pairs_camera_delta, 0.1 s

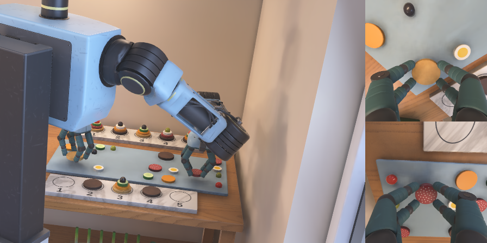R 44 149 1760, -12 93 36, -99 -11 -5, 22, tips 19 -19 131, 19 20 131, -19 20 131, -19 -20 130. L -330 98 1760, -12 93 36, 75 32 -58, 37, tips 19 27 131, 19 -27 131, -19 -27 131, -19 27 131. Base. Camera 804, 13 -93 -35

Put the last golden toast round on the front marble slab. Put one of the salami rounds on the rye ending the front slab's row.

R: position x=-39 y=-10 z=-44 rotation rx=-0.5 ry=+3.2 rz=+1.3 grip=-4 thumb thumb_x=+0 thumb_y=+1 thumb_z=+0 index index_x=+0 index_y=-2 index_z=-1 middle middle_x=+0 middle_y=-2 middle_z=-1 ring ring_x=+0 ring_y=+2 ring_z=-1 | L: position x=-3 y=+7 z=-58 rotation rx=+0.3 ry=-2.3 rz=-0.9 grip=-15 thumb thumb_x=+0 thumb_y=-2 thumb_z=-1 index index_x=+0 index_y=+3 index_z=-1 middle middle_x=+0 middle_y=+3 middle_z=-1 ring ring_x=+0 ring_y=-2 ring_z=+0 | base forward=+0 left=+0 turn_left=+0.0
